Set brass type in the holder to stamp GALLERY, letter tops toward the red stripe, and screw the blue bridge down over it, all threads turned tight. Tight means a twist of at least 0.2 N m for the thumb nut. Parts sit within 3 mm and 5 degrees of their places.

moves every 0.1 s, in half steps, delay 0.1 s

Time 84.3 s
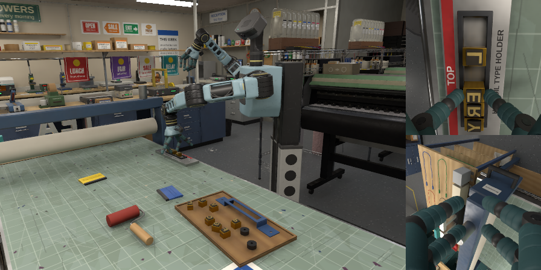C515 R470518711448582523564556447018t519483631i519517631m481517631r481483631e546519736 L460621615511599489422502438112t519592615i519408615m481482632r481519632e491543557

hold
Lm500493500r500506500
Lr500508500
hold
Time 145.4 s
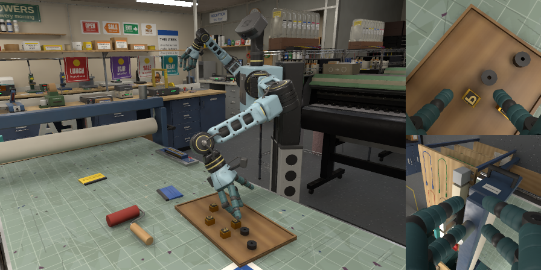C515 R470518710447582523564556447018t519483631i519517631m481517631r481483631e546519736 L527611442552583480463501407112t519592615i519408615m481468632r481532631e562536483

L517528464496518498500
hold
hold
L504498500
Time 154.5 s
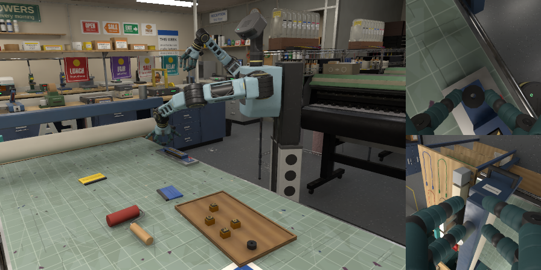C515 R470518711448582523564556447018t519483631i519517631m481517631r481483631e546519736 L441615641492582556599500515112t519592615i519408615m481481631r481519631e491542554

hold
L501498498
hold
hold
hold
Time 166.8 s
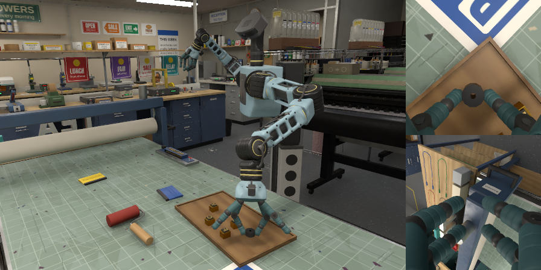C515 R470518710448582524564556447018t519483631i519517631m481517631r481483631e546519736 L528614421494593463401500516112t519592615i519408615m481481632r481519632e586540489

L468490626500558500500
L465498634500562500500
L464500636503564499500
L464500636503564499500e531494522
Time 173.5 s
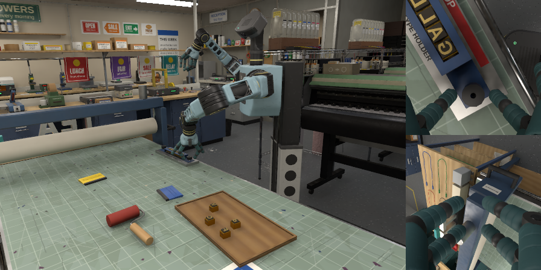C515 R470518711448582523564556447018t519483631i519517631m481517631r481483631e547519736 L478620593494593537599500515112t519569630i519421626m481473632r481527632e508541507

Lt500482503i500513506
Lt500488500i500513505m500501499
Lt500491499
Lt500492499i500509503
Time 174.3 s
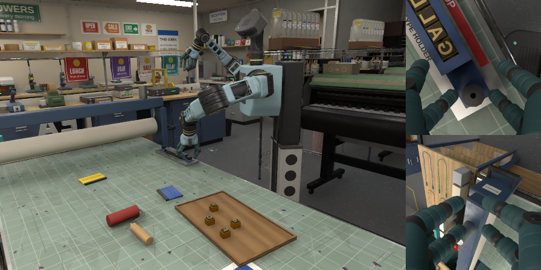C515 R470518711448582523564556447018t519483631i519517631m481517631r481483631e547519736 L478620593494593537599500515072t519533634i519445636m481475631r481526632e508541507

R501518469501492494500 L502468496496486500500t500493497
R499540444501484489500 L505470496489460496500t500492498i500505497
R495560422501476485500 L506482494480432491500t500489499i500508498r500499500
R491574404502470483500 L506494494472404485500t500495500i500509499e465494543
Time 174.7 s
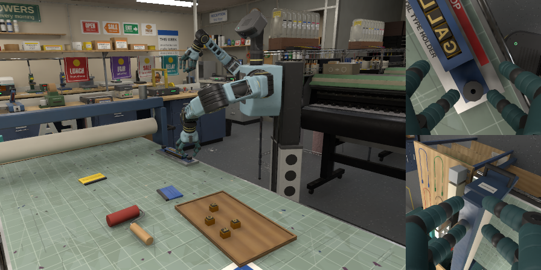C515 R470521706449583522567554450018t519483631i519517631m481517631r481483631e545518736 L478617593492594534597500523070t519532631i519446632m481476631r481524631e508539507

R488582398502466480500 L504498493468386480500i500511499e457496558
R489588396502466480500 L503498490471380475500t500496500i500512500e459498558
R489590396500466479500 L503500490476384473500t500495500i500513500e468504551
R485592398500466479500 L503504490484408475500i500513500
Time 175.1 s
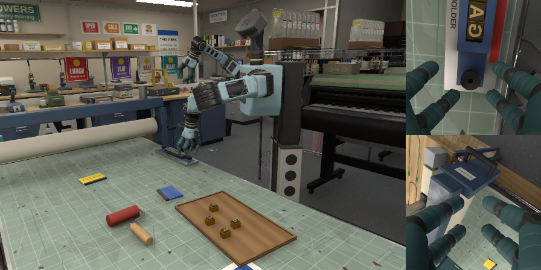C515 R467535690455588515581547464018t519483631i519517631m481517631r481483631e540515734 L479616591489599510566499575054t519527631i519457631m481476631r481523631e502538514

R482592399500464479500 L502508492490434481500i500512500
R479598404502464480500e434478462 L503508495495464488500i500512500
R477600410502466480500 Lt500498500i500502500m500504500r500496500
R473606417502466480500 Lt500492498i500508498m500512497r500488497
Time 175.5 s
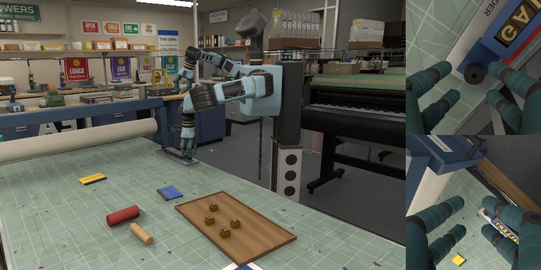C515 R464551672464593508591537482018t519483631i519517631m481517631r481483631e530511729 L479617590500600500525500597036t519523631i519471631m481476631r481523631e499540519

R468608421500466479500 Lt500499500i500502500m500502500r500499500
R465616426500464479500 Lt500502501i500504501m500497501r500503501
R461618430501466482500e418522437 Lt500505501i500502501
R456622435501466482500e419530431
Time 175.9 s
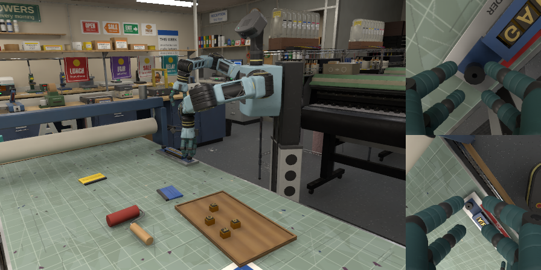C515 R459570659476597503597524502018t519483631i519517631m481517631r481483631e516511720 L479617590500600499524501597029t519520631i519475631m481481630r481519630e499540519

R454624438501466482500e422540425 Lm500498500
R452628442501466482500e425556420 Lr500501500
R451628444501466482500e431566414
R452626446501466482500e438574409
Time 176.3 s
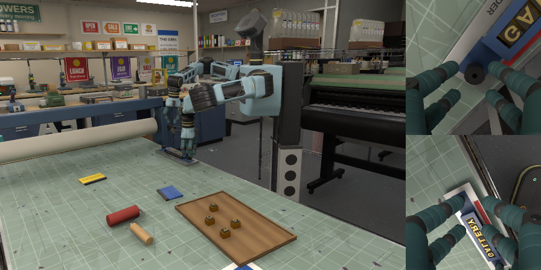C515 R451592648488599500597512521018t519483631i519517631m481517631r481483631e502517707 L479617590500600499524501597030t519523631i519477631m481477631r481522631e499540519

R454618450501468485500
R464596462501474489500
R472570476501482494500
R485538490499490497500
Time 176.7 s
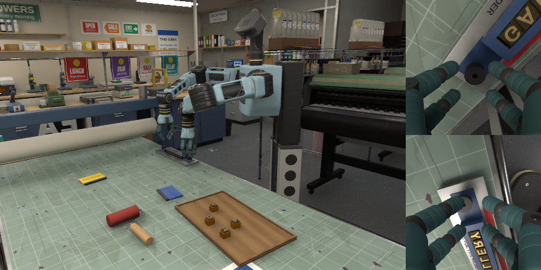C515 R443612639499600500592501539018t519483631i519517631m481517631r481483631e493529692 L479617590500600499524500597030t519523631i519477631m481477631r481523631e499540519

hold
R500502500
hold
hold
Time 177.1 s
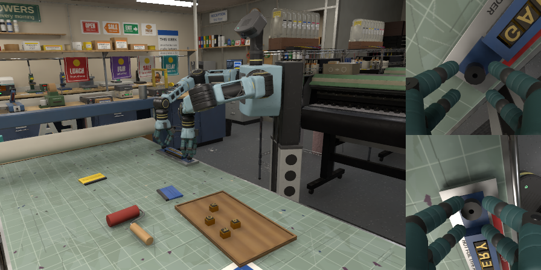C515 R441617638500600500590500543018t519483631i519517631m481517631r481483631e492533689 L479617590500600500524500597030t519523631i519477631m481477631r481523631e499540519

R500502500500490500500t500501500i500499500m500499500 L500502500500490500500t500495500i500505500m500505500r500495500
R497504501500478500500 L499504502500480500500
R497514501500466500500 L501514503500472500500i500505500m500505500r500495500
R497524501500464500500 L501522503501470503500t500499500i500501500m500501500r500498500
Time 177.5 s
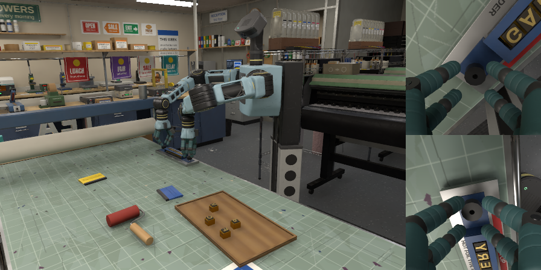C515 R441618638500600500588500547017t519483631i519517631m481517631r481483631e492534688 L479618590500600500519500598024t519520631i519480631m481480631r481520631e499540519

R499526502500472500500 L501524503t500494498i500510497m500509497r500490497
R500522500 L502520501500488500500t500497500i500502500m500502500r500498500
R502512501 L502512501t500494498i500510497m500510497r500490497
R502506501 Lt500502501i500498501m500498501r500501501
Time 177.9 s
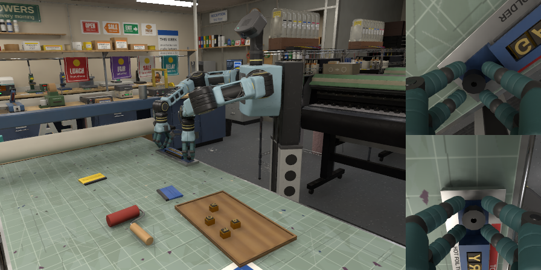C515 R440622638501600500578500562016t519484631i519516631m481516631r481483631e491537687 L479622590500600500506500600013t519515630i519486630m481485630r481514630e499543520

Lt500501501m500498501r500503501
hold
hold
hold
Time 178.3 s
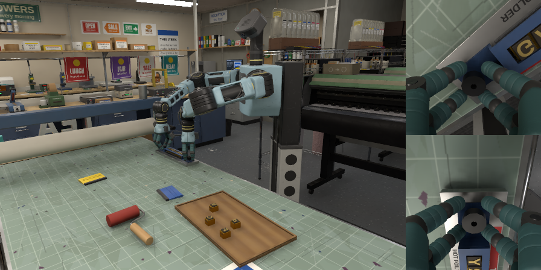C515 R440623638500600500578500562016t519484631i519516631m481516631r481483631e491537687 L479622590500600500505500600015t519516631i519485631m481485631r481515631e499543520

hold
hold
L504500502
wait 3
Rt500506500i500495500m500495500r500504500 Lt500495500i500504500m500504500r500495500
hold
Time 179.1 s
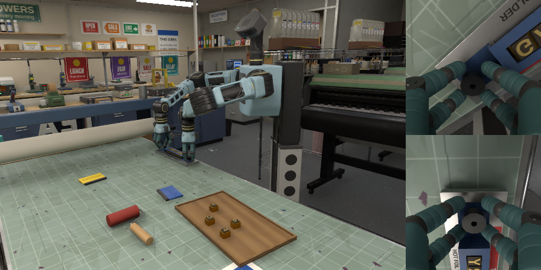C515 R440623638501600500578500562016t519484631i519516631m481516631r481483631e491537687 L479622590500600500505500600015t519516631i519484631m481484631r481516631e499543521

Rt500506500i500495500m500495500r500504500 Lt500495500i500504500m500505500r500495500
Rt500506500i500495500m500495500r500504500 Lt500495500i500505500m500505500r500495500
Rt500506500i500495500m500499500r500504500 Lt500495500m500504500r500495500
Rt500505500i500495500r500504500 Lt500495500i500505500m500505500r500495500
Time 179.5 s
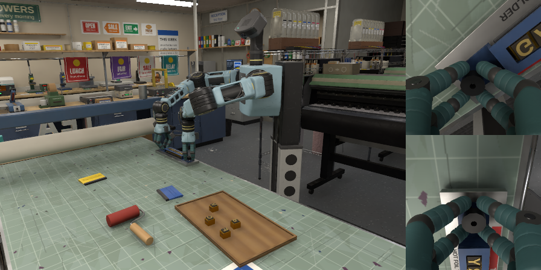C515 R440622638501600500578500562003t519492631i519510631m481512632r481488631e491537687 L479622590500600500505500600005t519510631i519489631m481489631r481510631e499543521

Ri500495500r500505500 Lt500495500i500499500m500505500r500495500
Rr500505500 Li500499500m500505500r500496500
Rm500500499r500506499 Lt500494497i500509497m500507497r500492497
Rt500503499i500497499m500497499r500503499 Lt500486492i500522489m500519489r500480489
Rt500505498i500493497m500493498r500506497 Lt500480487i500532481m500528481r500471480
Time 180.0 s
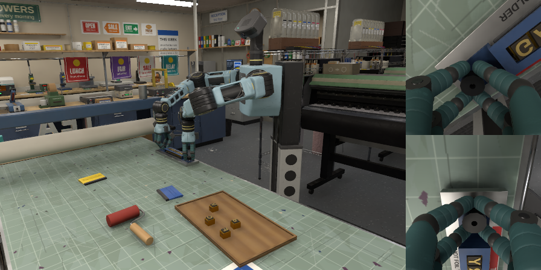C515 R440622638500600500578500562000t519494632i519507632m481513632r481490632e491537687 L479622590500600500505500600001t519506632i519489631m481493632r481507632e499543521

Rm500493498 Lt500479487i500532479m500531479r500469478
Rt500505498 Lt499482490i500528483m500527483r500472482
R502498501501502503500t500511495i500485493m500486494r500514494 L502496501500504500500t499486493i500522488m500520489r500480488
R502498501501508503500t500512494i500483491m500484493r500516492e498492495 L502496501500510500500
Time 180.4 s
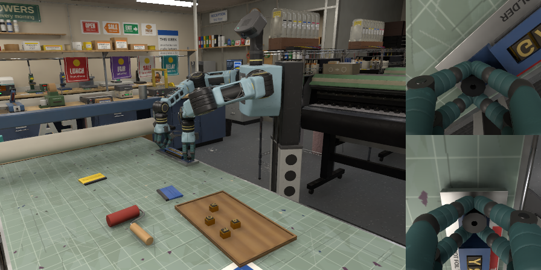C515 R440623638501600500578500562000t519495632i519507632m481511631r481492631e491537687 L479623590500600500505500600000t519503630i519493630m481496630r481503630e499543521

R502498501500522500500 L502496501500524500500m500520488
R501498503500542500500t500513493i500480489m500483491r500516491 L502498501500540500500e496488503
R501498503500574500500t500515492i500477487m500480489r500519489 L502498501500574500500i500523487
R501496503500606500500t500517490i500474484m500478487r500521487 L502498501500604500500
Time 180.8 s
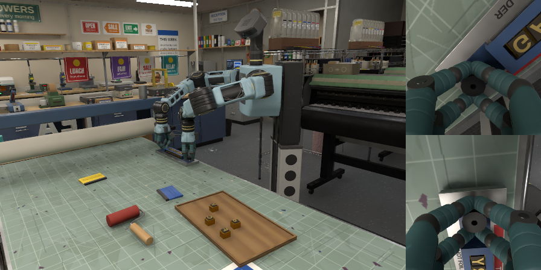C515 R441623637500600500585500553000t519496631i519506631m481508630r481495630e491536686 L479623590500600500517500599000t519503630i519493631m481496630r481503630e499543521

R501496503500628500500t500518489i500472482m500475485r500523485e500494496 L502498501500626500500
R501496503500636500500t500520487i500469479m500473483r500526483 L502498501500634500500t499486492i500523486m500522486r500477485
R503496504500638500500t500521487i500468478m500475483r500524483 L502496501502636501500t499484490i500526483m500525483r500474482e495480504
R504496502500638500500 L502496501500636500500t499482489i500528481m500527481r500471480
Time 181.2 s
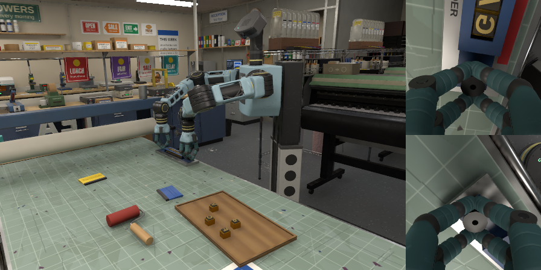C515 R440623638500600500599500489000t519496631i519506631m481504629r481498628e491536686 L479623590500600499575500567000t519502629i519495630m481497630r481503630e498541521

R502496501500636500500e500494496 L502496501500636500500
R502496501500636500500 L502496501500636500500
R502496501499636502500e496490491 L502498501500636500500i500529480r500471479
R502496501499636502500 L502498501500636500500
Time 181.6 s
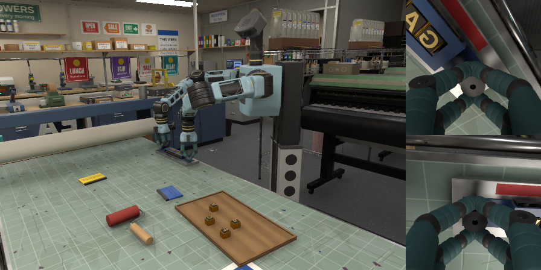C515 R441623638500600500560500420000t519498630i519505631m481505629r481498628e491535686 L479623590500600500600500492000t519501629i519495630m481497630r481503630e497538522

R500496500500636500500 L502496501500636500500e495484509
R500496500500638500500 L502496501500636500500
R500496500500638500500e497490489 L502496501500636500500
R500496500501638503500t499518489 L502498501500636500500
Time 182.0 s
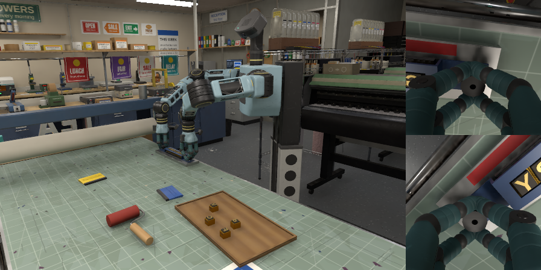C515 R441623638501600500483500401000t520499629i519505631m481505629r481498628e491533685 L479623590500600500563500422000t519501629i519495630m481497630r481504630e497536523

R498496499499636502500 L504498502498636499500
R497496501499636502500 L504496502498636499500e495488509
R497496501499636502500 L504496502498636499500
R497496501500636500500 L504496502500636500500
